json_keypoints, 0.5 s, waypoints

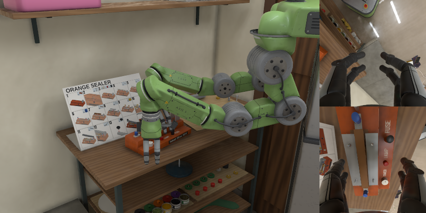R 554 21 91, 0 0 -100, -93 38 0, 126, tips 18 -74 147, 18 74 147, -18 74 147, -18 -74 147. L 423 360 144, 0 0 -100, -43 90 0, 35, tips 18 25 147, 18 -25 147, -18 -25 147, -18 25 147. Base. Camera 31 1192 716, 37 -85 -38, -92 -39 -1
{"right": {"points": [554.6, 21.2, 211.0, 622.0, -6.5, 90.9, 486.5, 48.3, 91.1], "thumb": [18.3, -73.8, 147.3], "index": [18.4, 73.7, 146.7], "middle": [-18.4, 73.6, 146.8], "ring": [-18.4, -73.5, 147.0]}, "left": {"points": [423.0, 360.2, 263.7, 411.2, 385.2, 143.7, 434.6, 335.8, 143.6], "thumb": [18.4, 25.4, 146.6], "index": [18.4, -25.2, 146.8], "middle": [-18.4, -25.2, 146.8], "ring": [-18.4, 25.3, 146.8]}, "base": [0.0, 0.0, 0.000]}

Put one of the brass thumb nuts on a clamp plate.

{"right": {"points": [545.7, -17.0, 242.9, 603.6, -37.7, 122.9, 487.4, 2.9, 123.0], "thumb": [18.4, -59.0, 146.4], "index": [18.4, 57.6, 146.3], "middle": [-18.4, 57.7, 146.3], "ring": [-18.4, -58.2, 146.5]}, "left": {"points": [423.1, 360.2, 263.6, 411.2, 385.4, 143.7, 434.8, 335.6, 143.6], "thumb": [18.4, 26.0, 146.7], "index": [18.4, -25.6, 146.9], "middle": [-18.4, -25.6, 146.9], "ring": [-18.4, 25.6, 146.9]}, "base": [-0.1, -0.2, 0.000]}
